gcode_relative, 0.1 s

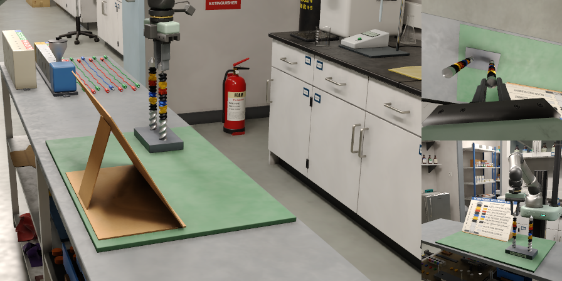R 649 92 254, 0 1 -100, 27 -96 0, 22. Base. Camera 97 -1693 661, 35 88 -32, 93 -36 1

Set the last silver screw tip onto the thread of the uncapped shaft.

G91 G1 X0.0 Y0.1 Z-1.9 A0.0 B0.0 C0.0 S0.0
